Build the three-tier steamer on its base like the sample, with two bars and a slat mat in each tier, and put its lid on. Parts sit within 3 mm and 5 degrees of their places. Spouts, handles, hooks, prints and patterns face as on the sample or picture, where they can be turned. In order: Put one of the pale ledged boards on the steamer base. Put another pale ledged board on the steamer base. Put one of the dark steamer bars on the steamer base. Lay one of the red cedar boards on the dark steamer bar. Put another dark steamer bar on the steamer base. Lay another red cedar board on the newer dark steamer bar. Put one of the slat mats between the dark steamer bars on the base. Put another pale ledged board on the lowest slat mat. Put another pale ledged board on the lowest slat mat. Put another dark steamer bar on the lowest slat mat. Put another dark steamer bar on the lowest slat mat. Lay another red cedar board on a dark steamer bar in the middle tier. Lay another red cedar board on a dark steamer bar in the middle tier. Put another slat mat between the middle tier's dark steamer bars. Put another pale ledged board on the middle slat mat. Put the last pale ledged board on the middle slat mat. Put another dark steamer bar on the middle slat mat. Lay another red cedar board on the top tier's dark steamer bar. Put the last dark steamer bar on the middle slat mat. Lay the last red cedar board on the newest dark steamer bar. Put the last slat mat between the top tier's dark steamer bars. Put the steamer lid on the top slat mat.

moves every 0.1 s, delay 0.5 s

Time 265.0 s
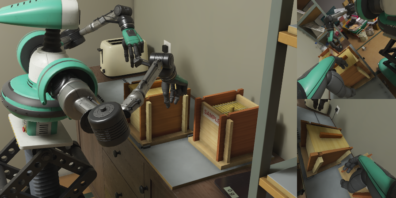C524 R519657585500600501550499586026t515526624i524568625m506567625r490540566l478539559e472629489 L477644660502600496460505592070t515496625i524411625m506410626r490460566l479461559e405634722

hold
hold
hold
hold
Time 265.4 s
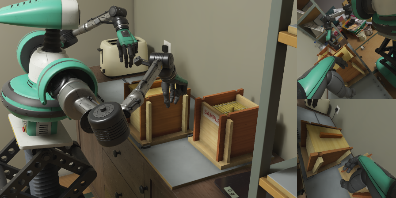C524 R519657585500600501550499586026t515526624i524568625m506567625r490540566l478539559e472629489 L473646664502600496460504592070t515496625i524411625m506410626r490460566l479461559e398635724

hold
hold
hold
hold
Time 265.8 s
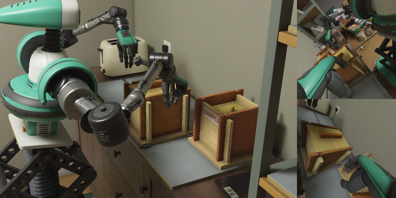C524 R519657585500600501550499586026t515526624i524568625m506567625r490540566l478539559e472629489 L473646664502600496460504592070t515496625i524411625m506410626r490460566l479461559e398635724

hold
hold
hold
hold
